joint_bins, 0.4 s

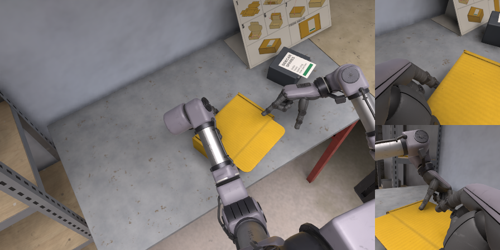R joints 10 8 105 70 -88 -24, 454 -103 135, -24 58 -78, 64 70 32, 71, tips 15 -12 123, 26 103 125, 5 43 75, -11 40 66, -27 38 59. L joints 23 -10 83 22 -85 2, 552 75 75, -32 -46 -83, -94 28 21, 65, tips 16 8 124, 25 -101 126, 5 -44 75, -11 -40 66, -27 -38 59. Torso joints 519. Base. Camera 52 306 1028, 49 -13 -86, -38 -92 -8

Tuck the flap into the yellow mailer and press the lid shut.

108 113 157 92 113 187 188 128 128 128 128 128 128 128 128 128 128 128 128 128 128 128 128 128 128 128 128 128 129 129 124 129 127 134 129 128 128 125 128 128 125 128 128 126 128 128 128 128
